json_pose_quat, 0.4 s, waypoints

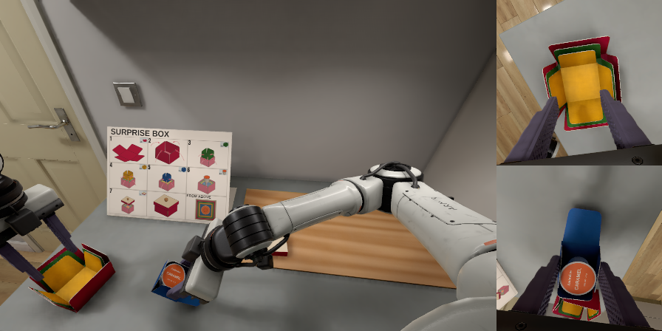R 424 -31 94, 41 42 -81, -77 64 -6, 53. L 588 203 120, 0 0 -100, 61 -79 0, 59. Base. Camera 147 -44 549, 72 -41 -56, -50 -87 0
{"right": {"position": [0.424, -0.031, 0.094], "rotation": [0.292, -0.414, 0.856, 0.103], "gripper": 0.053}, "left": {"position": [0.588, 0.203, 0.120], "rotation": [0.000, -0.946, -0.324, 0.002], "gripper": 0.059}, "base": [0.000, 0.000, 0.000]}

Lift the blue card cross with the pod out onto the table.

{"right": {"position": [0.418, -0.031, 0.057], "rotation": [0.297, -0.360, 0.875, 0.125], "gripper": 0.051}, "left": {"position": [0.587, 0.203, 0.120], "rotation": [-0.004, -0.946, -0.324, 0.006]}, "base": [0.000, 0.000, 0.001]}
